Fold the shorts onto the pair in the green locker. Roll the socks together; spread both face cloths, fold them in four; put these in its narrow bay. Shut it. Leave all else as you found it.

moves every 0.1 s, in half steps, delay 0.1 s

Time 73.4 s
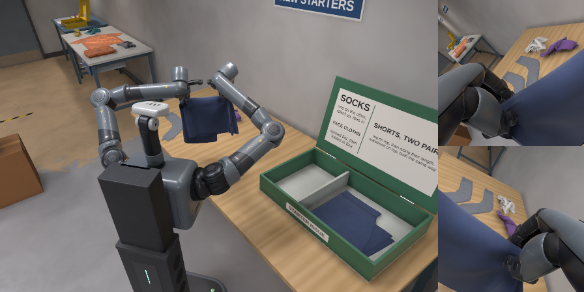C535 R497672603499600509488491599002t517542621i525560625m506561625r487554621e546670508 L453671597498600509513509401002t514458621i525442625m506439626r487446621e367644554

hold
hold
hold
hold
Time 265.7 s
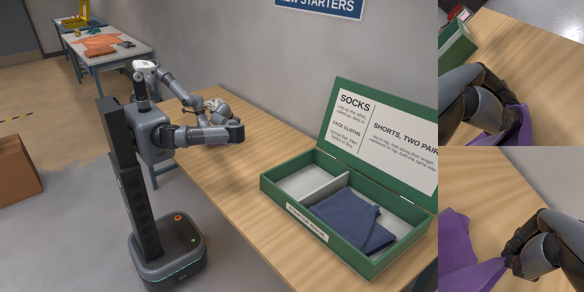C535 R508752656500600499560501580000t515545621i524552624m506558625r487549621e509690547 L464751638500600500457500590000t518456622i525441626m506445624r487450621e390665707

hold
R500500500
hold
L500498500500498500500
R505490493 L500490500500496500500
R508476485502502499500 L501478502500494500500
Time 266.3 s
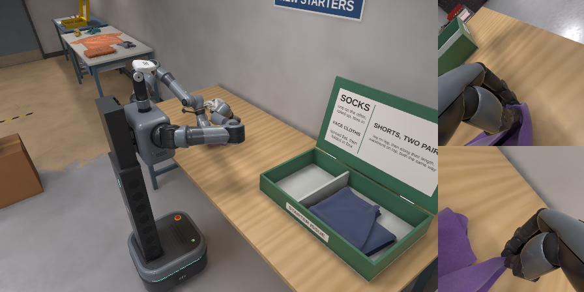C535 R508751655500600499560501580000t515545621i524552624m506558625r487549621e509690546 L464751638500600500456500590000t518456622i525441626m506445624r487450621e389665707

R515460477502504499500 L503462503500490500500
R520450470500506500500 L505450503500486500500
R520444468500506500500 L508446506500484500500
R520444468500506500500 L509444508500484500500
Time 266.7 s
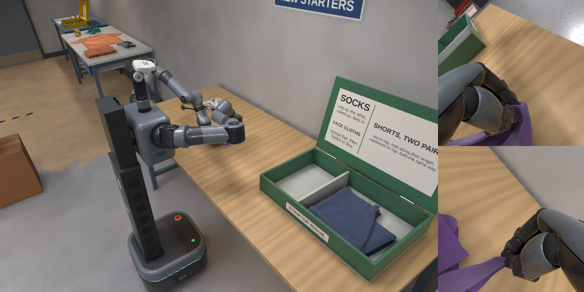C535 R512742650500600500563500578000t515545621i524552624m506558625r487549621e509685539 L465742639500600500449500586000t518456622i525441626m506445624r487450621e384662707

R523442468500508500500e492464465 L512444508500484500500
R523442468500508500500 L513444510500482500500
R521444469500508500500 L516444510500478500500
R522444471500508500500 L517444511500472500500e480476488
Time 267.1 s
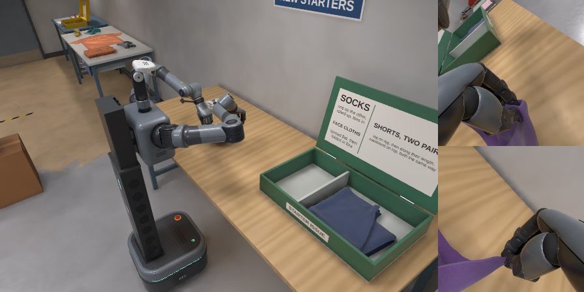C535 R516730643500600501567499575000t515545621i524552624m506558625r487549621e507678532 L467730641500600500438500579000t518456622i525441626m506445624r487450621e380658705

R524442472500508500500 L522444513500468500500
R524442472500508500500 L524442516500468500500
R525442474498510501500 L527442519500468500500
R526442475498510501500 L530442520500466497500r500501500
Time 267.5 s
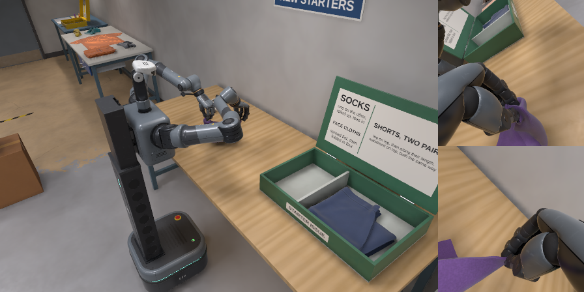C535 R521718637500600501571499570000t515545621i524552624m506558625r487549621e504673527 L472718644500600500422500562000t517456622i525441626m506445624r487450621e377654703

R525446477500510500500e488474486 L531444521502466499500
R523448475499510498500 L531448521500466500500
R519452476499510498500 L531452518500466500500
R518458477500510500500 L531456518500466500500e511478488
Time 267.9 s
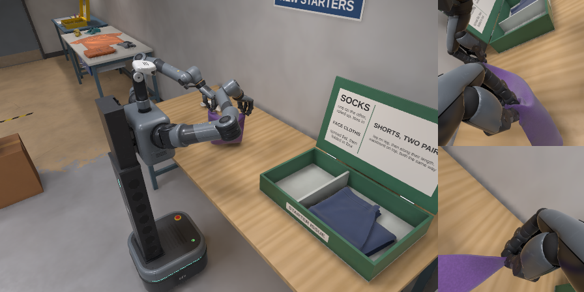C535 R526707632500600500576499565000t514545621i524552624m506558625r487549621e502669524 L479707648500600500409500541000t517456622i525442626m506444624r487451621e378650701

R516462479500508500500 L530462520502466499500e511476485
R514464480500506500500 L528464518502466499500
R512466480500504500500 L529466515500466500500
R510468481500504500500 L530466514499466498500
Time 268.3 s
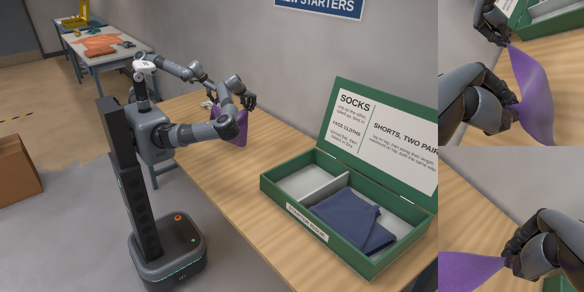C535 R529699627500600501580499561000t514545621i524552624m506558625r487549621e500666522 L485698652500600500401500517000t517456622i524442626m506444624r487451621e381646698

R510470481500504500500 L530472514500466500500
R507472481498504501500 L532472513502468499500
R507474481500504500500 L532474513502466499500
R506476482500504500500 L530476511500466500500e529476478
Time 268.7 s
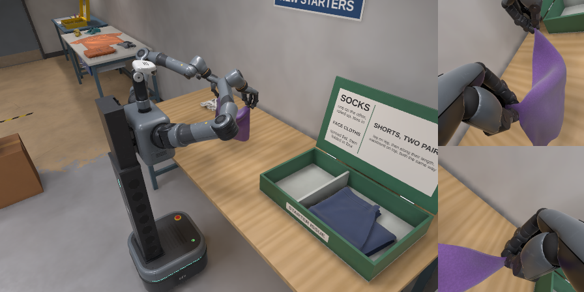C535 R531692623500600500581500558000t514545621i524552624m506558625r487549621e499665519 L492692655500600500400500492000t516456622i524442625m506444625r487451621e387642695

R504478483499504498500 L532478510500466500500e531476474
R503480485500504500500 L532480510502468499500e532478476
R501488489500504500500 L525486508502474499500
R499492493 L515492506500482500500
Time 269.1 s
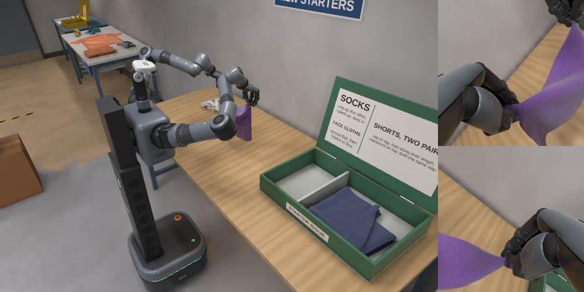C535 R532688620500600501583500556000t514545621i524552624m506558625r487549621e498664518 L499688657500600501405500468000t516456622i524442625m506443625r487451621e393638690

R499496496 L508498504500490500500
R499496498500502500500 L507498502500494500500
R499498498
Lm500513493
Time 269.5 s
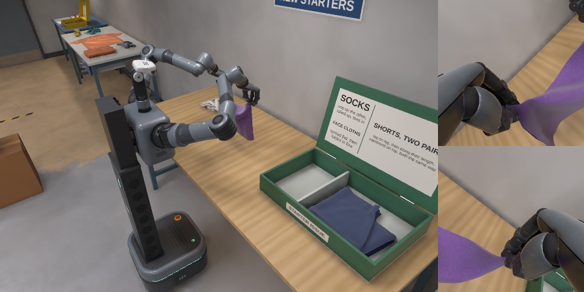C535 R532687619500600500584500555000t514545621i524552624m506558625r487549621e497663517 L501687658500600500408500461000t516456622i524442625m506443625r487451621e395637689

hold
hold
hold
hold
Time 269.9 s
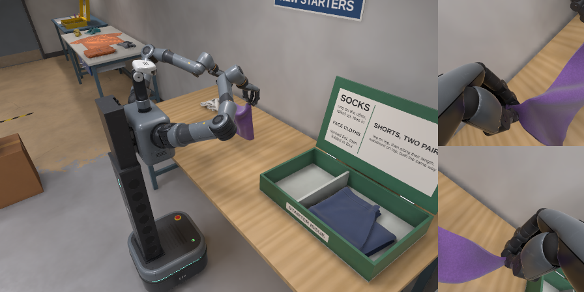C535 R532687619500600500584500555000t514545621i524552624m506558625r487549621e497663517 L501687658500600500408500461000t516456622i524442625m506443625r487451621e395637689

hold
L500500500500498500500
hold
hold
